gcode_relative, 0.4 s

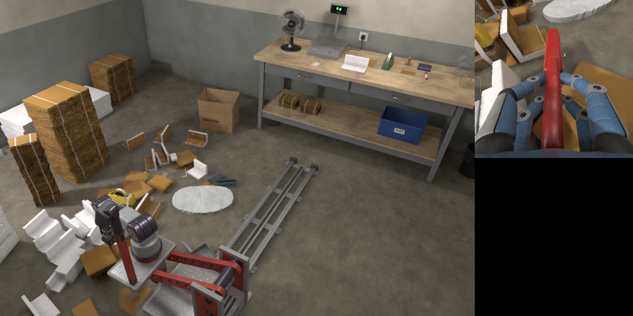R 770 -300 91, 3 -83 -56, -99 6 -14, 15, tips 19 -16 146, 18 15 146, -18 4 145, -18 -5 146. Base. Camera -799 861 2169, 39 -69 -61, -87 -50 0

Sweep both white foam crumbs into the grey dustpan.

G91 G1 X-2.1 Y-22.7 Z-27.5 A-0.4 B7.1 C-2.7 S0.0
